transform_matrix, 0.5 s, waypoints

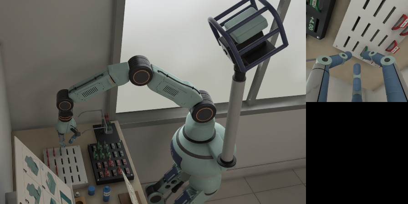R 592 -86 97, 0 -3 -100, 100 -1 0, 26, tips 0 -22 146, 18 11 147, -18 10 146. Base. Camera 751 1260 1383, -31 -74 -60, -95 30 12
matrix: 0.005 1.000 -0.003 0.592 1.000 -0.005 -0.029 -0.086 -0.029 -0.003 -1.000 0.097; gripper: 0.026; thumb: 0.000 -0.022 0.146; index: 0.018 0.011 0.147; middle: -0.018 0.010 0.146
base: 0.000 0.000 0.000

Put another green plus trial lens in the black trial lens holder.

matrix: -0.003 1.000 -0.001 0.620 1.000 0.003 0.001 -0.086 0.002 -0.001 -1.000 0.085; gripper: 0.027; thumb: 0.000 -0.022 0.147; index: 0.019 0.011 0.147; middle: -0.018 0.011 0.146
